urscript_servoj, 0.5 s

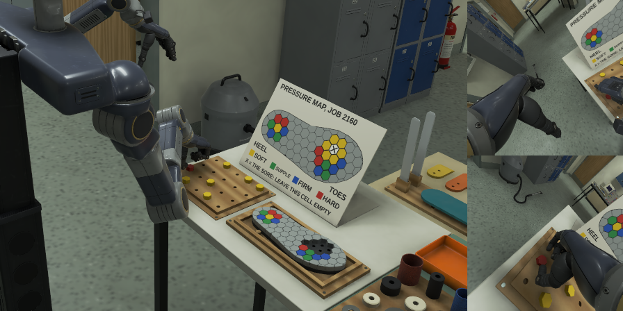R joints -15 28 -37 80 -6 -73 38, 487 86 879, 0 0 -100, 97 26 0, 20, tips 17 22 107, 17 72 108, 7 43 74, -10 41 66, -21 39 59. L joints 58 78 -56 112 63 -100 40, 473 251 1170, 0 0 -100, -100 0 0, 96, tips 15 12 123, 21 -106 124, 4 -106 125, -13 -107 122, -28 -104 102. Torso joints 654. Base. Camera -508 -1211 1846, 58 65 -49, 76 -64 6
servoj([-0.2540, 0.4863, -0.6486, 1.4027, -0.1037, -1.2726, 0.6673]) # right
rq_move(201) # right
set_thumb([0.017, 0.022, 0.107]) # right
set_index([0.017, 0.072, 0.108]) # right
set_middle([0.007, 0.043, 0.074]) # right
set_ring([-0.010, 0.041, 0.066]) # right
set_little([-0.021, 0.039, 0.059]) # right
servoj([1.0142, 1.3646, -0.9693, 1.9617, 1.1027, -1.7380, 0.6914]) # left
rq_move(0) # left
set_thumb([0.015, 0.012, 0.123]) # left
set_index([0.021, -0.106, 0.124]) # left
set_middle([0.004, -0.106, 0.125]) # left
set_ring([-0.013, -0.107, 0.122]) # left
set_little([-0.028, -0.104, 0.102]) # left
set_torso([0.654])
set_base([0.000, 0.000, 0.0000])

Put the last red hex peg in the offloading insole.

servoj([-0.2430, 0.4742, -0.6506, 1.4003, -0.0975, -1.2516, 0.6447]) # right
rq_move(212) # right
set_thumb([0.018, 0.026, 0.107]) # right
set_index([0.018, 0.067, 0.108]) # right
set_base([0.000, 0.000, 0.0002])
